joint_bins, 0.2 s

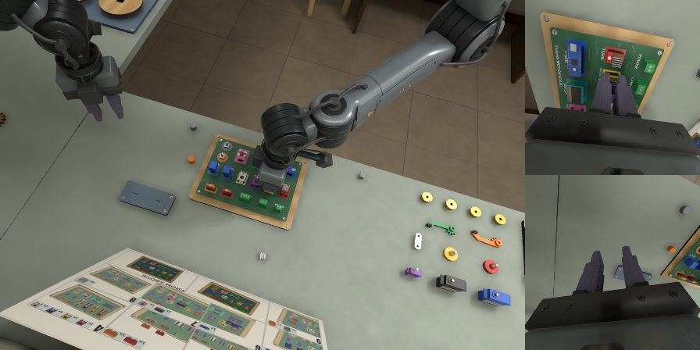R joints 6 59 -39 115 -74 -41 91, 274 -320 132, 0 0 -100, -50 86 0, 31. L joints -7 10 -39 94 -21 -82 -29, 276 40 42, 0 0 -100, 100 -1 0, 11. Torso joints 624. Base. Camera 595 62 703, -45 -6 -89, -29 95 8

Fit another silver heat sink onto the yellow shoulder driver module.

128 128 128 128 128 128 128 84 128 128 128 128 128 128 128 70 128 128 128 128
